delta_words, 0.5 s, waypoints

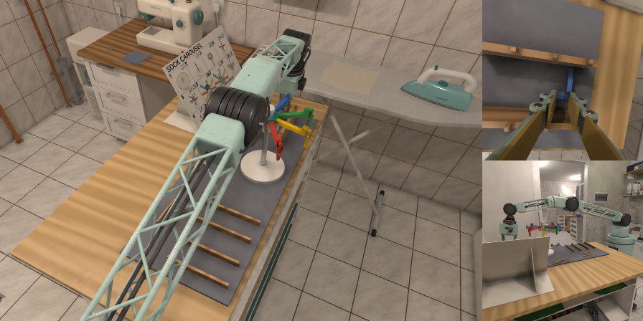R 203 836 1089, 3 98 18, 42 -17 89, 27. Base. Camera 1726, 2 72 70, 100 -3 0

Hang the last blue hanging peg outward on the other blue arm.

R left 24 up 157 near 31 tipnear 1 cw 6 tipleft 1 close 26 B500500500
